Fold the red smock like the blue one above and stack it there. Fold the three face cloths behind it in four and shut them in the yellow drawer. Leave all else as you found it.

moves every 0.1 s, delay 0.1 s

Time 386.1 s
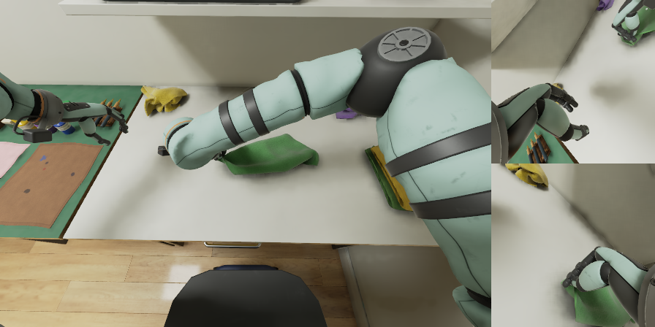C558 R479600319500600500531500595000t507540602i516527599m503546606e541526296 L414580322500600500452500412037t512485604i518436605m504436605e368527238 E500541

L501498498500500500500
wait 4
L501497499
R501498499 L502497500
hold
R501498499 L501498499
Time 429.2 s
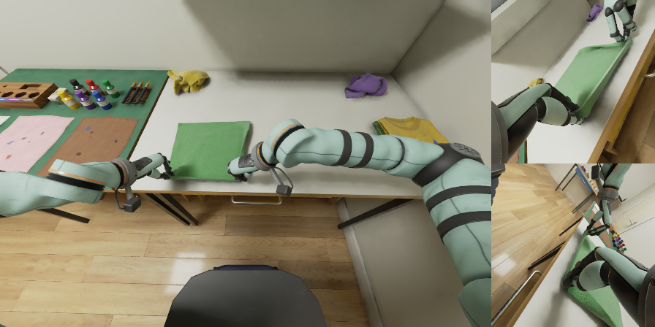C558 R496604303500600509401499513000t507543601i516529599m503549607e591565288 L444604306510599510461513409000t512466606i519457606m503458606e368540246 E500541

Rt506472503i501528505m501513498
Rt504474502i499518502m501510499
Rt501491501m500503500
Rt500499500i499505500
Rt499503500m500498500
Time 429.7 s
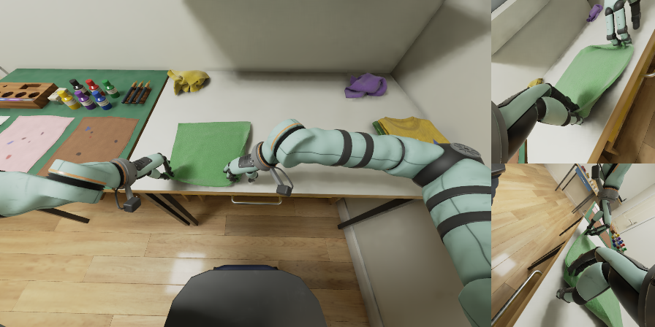C558 R496604303500600509401499513035t513514604i518560605m503563605e592565288 L444604306510599510461513409000t512466606i519457606m503458606e368540246 E500541

hold
Ri500502500
Rt500501500m500498500
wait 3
Ri500500501
Rm501499500
hold
Ri500499500
hold
R504499500
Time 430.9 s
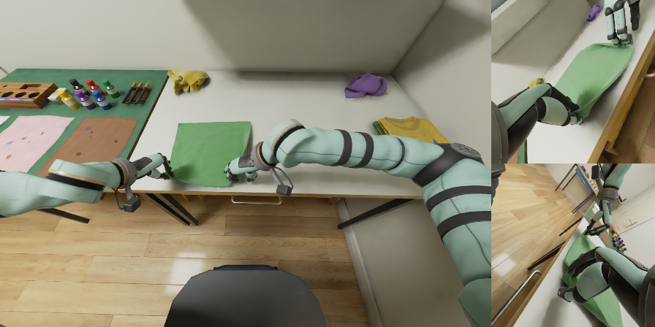C558 R496604303500600509401499513031t513517604i518562606m504561605e592565288 L444604306510599510461513409000t512466606i519457606m503458606e368540246 E500541

R509499500
R514499500i500500499m500500499
R517499501
R519499501500502500500
R520498500499506500500i499499500
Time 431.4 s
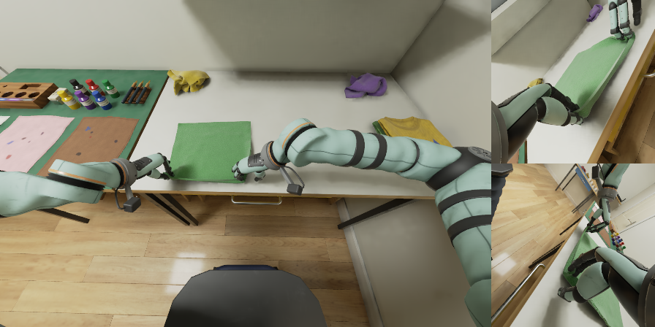C558 R502604303500600510401499513031t513517604i518562605m504560605e596565285 L444604306510599510461513409000t512466606i519457606m503458606e368540246 E500541

R519497500498509501500
R517495500497511501500
R514493500497512501500m500500501
R510490500497512500500
R506488500498512500500i500498500
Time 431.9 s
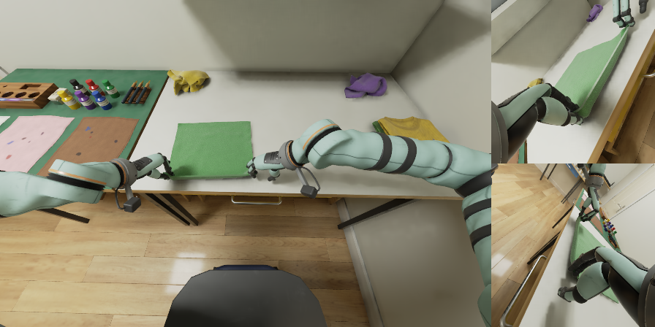C558 R511602303500600505405498532031t513517604i517562605m504561605e605562280 L444604306510599510461513409000t512466606i519457606m503458606e368540246 E500541

R503486500498513500500
R501486500498513500500
R500487500498513500500
R499489501498513500500
R497491501499512500500i500501500
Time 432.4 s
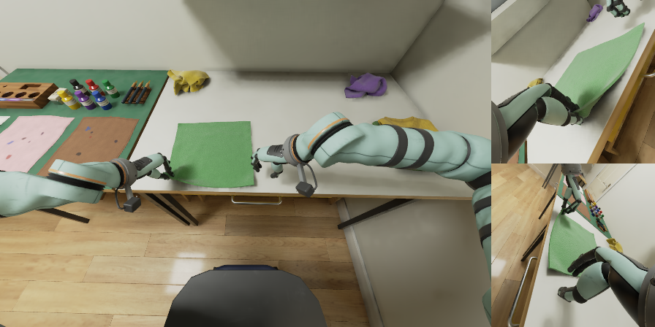C558 R512595304500600501416500555030t513517604i517560605m504561606e605557281 L444604306510599510461513409000t512466606i519457606m503458606e368540246 E500541

R494492500501512500500
R493493500501513500500
R493494501500513500500
R493494500500513500500
R494495500500511500500
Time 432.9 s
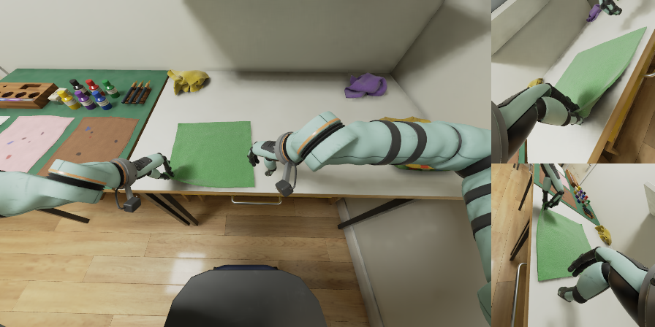C558 R509592305501600500434500575031t513517604i517561605m504561606e598553286 L444604306510599510461513409000t512466606i519457606m503458606e368540246 E500541

R494495500500508500500
R497496500500505500500
hold
hold
R499504496
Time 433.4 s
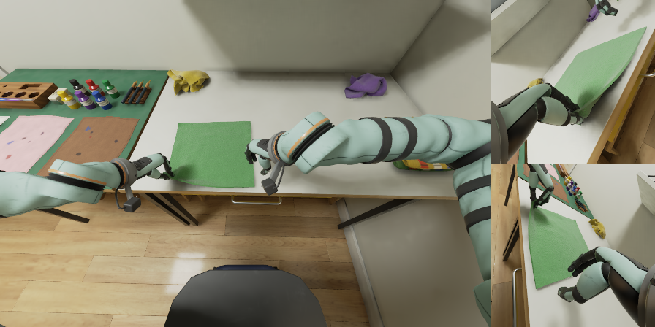C558 R507591305501600500440500580031t513517604i517561605m504561606e595551289 L444604306510599510461513409000t512466606i519457606m503458606e368540246 E500541

R498511493500498501500
R498515492500497501500
R498517492500496500500
R498519492500497500500
R498518494
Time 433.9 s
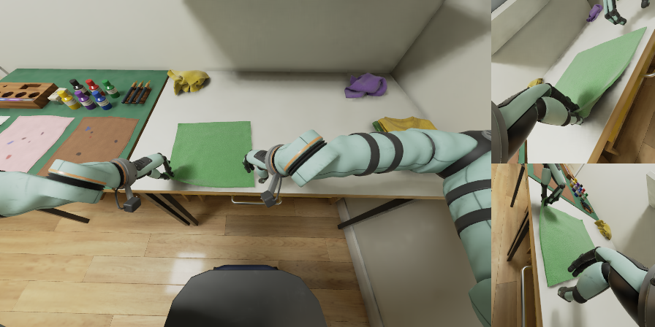C558 R505599302500600500437500578031t513517604i517561605m504561606e595557288 L444604306510599510461513409000t512466606i519457606m503458606e368540246 E500541

R499516496
R500514497
R500507498
hold
R501499499
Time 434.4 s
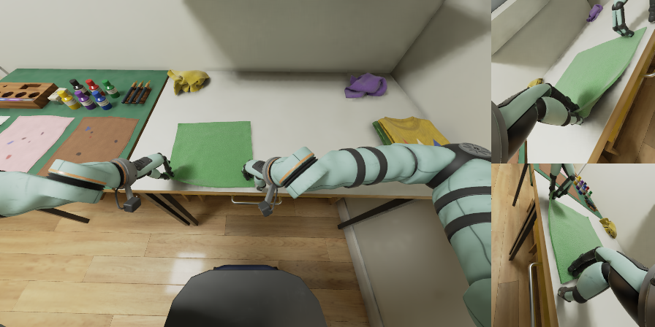C558 R505606301500600500437500577031t513517604i517561605m504561606e595564287 L444604306510599510461513409000t512466606i519457606m503458606e368540246 E500541

hold
Rm500500499
hold
R500500499
hold
R501500499
R501500499m500500501
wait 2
Rt500505500i500495500m500495500
hold
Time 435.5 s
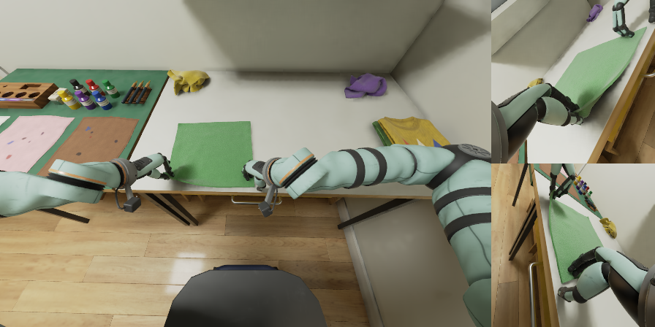C558 R505607301500600500437500577031t513517604i517561605m504561605e595564286 L444604306510599510461513409000t512466606i519457606m503458606e368540246 E500541

Rm500495500
Rt500504500i500495500m500495500
Rt500504500i500495500m500495500
Rt500504500i500495500m500495500
Rt500504500i500495500m500495500
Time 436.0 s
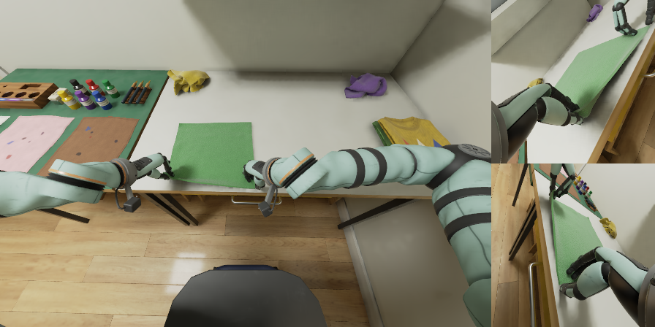C558 R505607301500600500437500577017t513524604i518554605m504553605e595564286 L444604306510599510461513409000t512466606i519457606m503458606e368540246 E500541

R501500499t500504500i500495500m500495500
Rt500504500i500494500m500495500
R501501499t500504500i500494500m500495500
Rt500504500i500493500m500495500
R501500499t500504500i500492499m500494500
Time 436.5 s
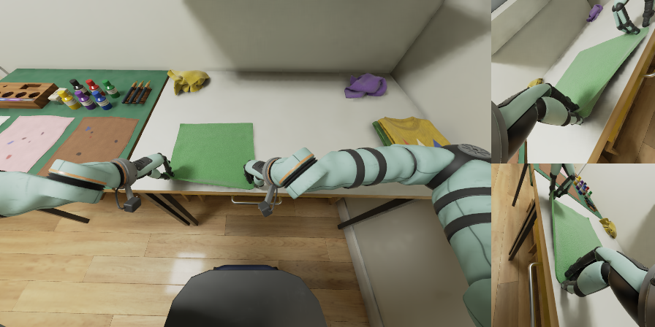C558 R505607301500600500437499577005t513529604i518548606m504547606e595564286 L444604306510599510461513409000t512466606i519457606m503458606e368540246 E500541

Rt500504500i500491498m500494500
Rt500505500m500494499
Rt499505500m500494499
Rt499506500
Rt500507499
